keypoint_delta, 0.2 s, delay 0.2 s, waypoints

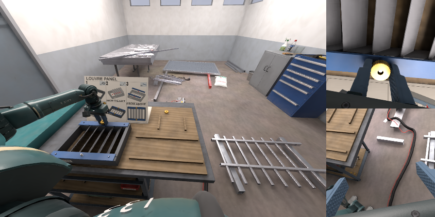R 473 250 90, -28 70 65, 93 5 36, 110. L -359 459 466, 0 100 0, -98 0 18, 28. Base. Camera 538, 0 61 79, 100 0 0

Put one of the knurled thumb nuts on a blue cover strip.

R501500501498500499497500502 L501498501488501483509501515 B500500501
